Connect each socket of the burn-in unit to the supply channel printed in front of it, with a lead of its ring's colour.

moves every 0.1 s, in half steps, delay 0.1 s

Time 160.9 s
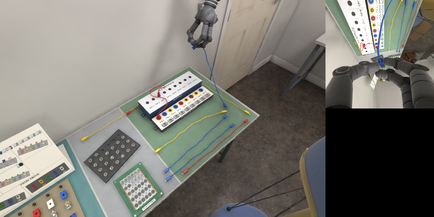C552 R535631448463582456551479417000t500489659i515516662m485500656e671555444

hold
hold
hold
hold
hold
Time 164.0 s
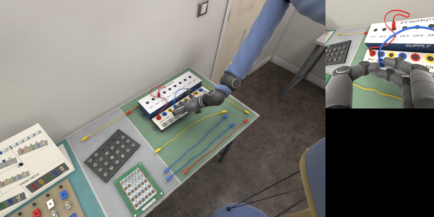C552 R511705401434570528563530572000t500489659i515516662m485500656e625573452

R486530502
R496512500t500519488
hold
hold
hold
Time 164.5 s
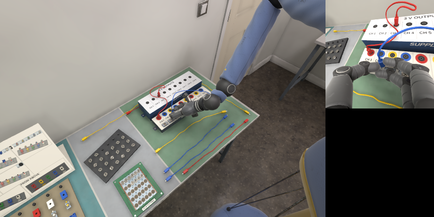C552 R509711402434569529562528573000t500489660i515516662m485500656e618578451

R484496506
R468496515
R459498519
R457500521i500472481m500491494
R463504519
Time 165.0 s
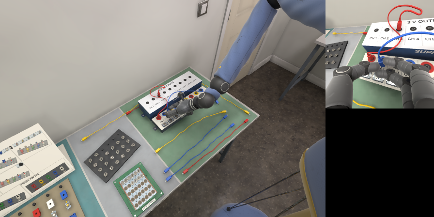C552 R501711406434569529562529573000t500489660i515516662m485500656e616578451

R468510513
R480514507t500522483i500475486e474506497
R492514502
R498508500
hold
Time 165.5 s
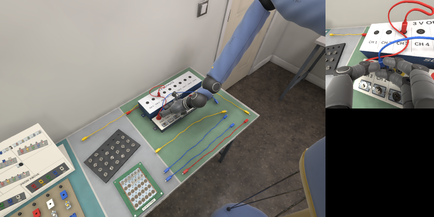C552 R495715409434569529562529573000t500489660i515517663m485499657e610579450

hold
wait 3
R500500498
hold
R502500498
hold
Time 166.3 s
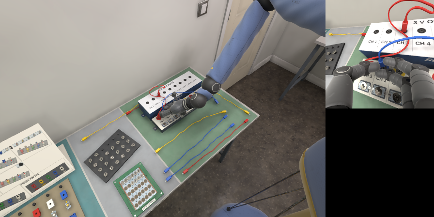C552 R495715409434569529562529573000t500489660i515517663m485499657e609579450

R504500498
R504500496
R506500496
hold
R504498498
